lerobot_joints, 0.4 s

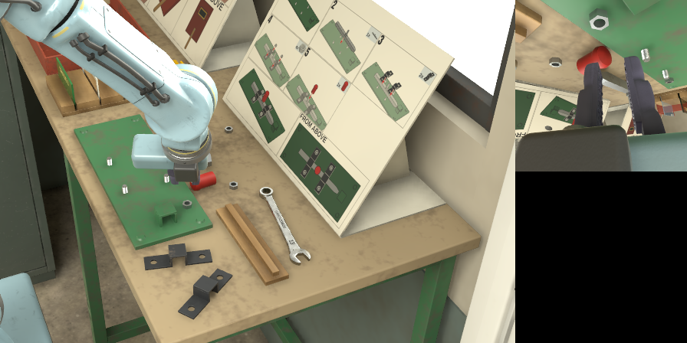R joints -20 9 -12 130 30 39 83, 433 122 970, 18 35 -92, -89 45 -1, 19. Torso joints 459. Camera 111 -741 1667, 36 72 -60, 90 -43 2
{"j1.pos": -20.4, "j2.pos": 9.3, "j3.pos": -12.4, "j4.pos": 130.0, "j5.pos": 30.2, "j6.pos": 38.6, "j7.pos": 82.6, "grip.pos": 27, "t1.pos": 459.5}

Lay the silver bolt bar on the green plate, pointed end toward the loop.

{"j1.pos": -24.9, "j2.pos": 16.1, "j3.pos": -7.4, "j4.pos": 115.7, "j5.pos": 25.7, "j6.pos": 47.2, "j7.pos": 81.6, "grip.pos": 38, "t1.pos": 459.5}
